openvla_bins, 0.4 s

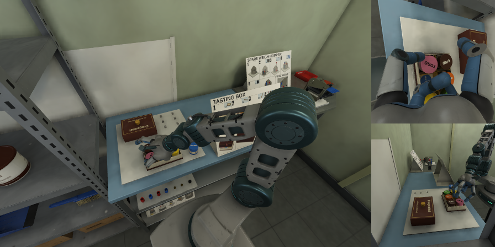R -154 139 684, -57 38 73, 40 -65 65, 59, tips 0 -39 157, 83 0 158, 0 38 157, 24 0 98. Base. Camera 672, 1 -70 -71

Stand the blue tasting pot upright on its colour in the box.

188 106 134 115 155 126 94 128 128 128 128 128 128 128 128 128 128 128 128 128 128 128
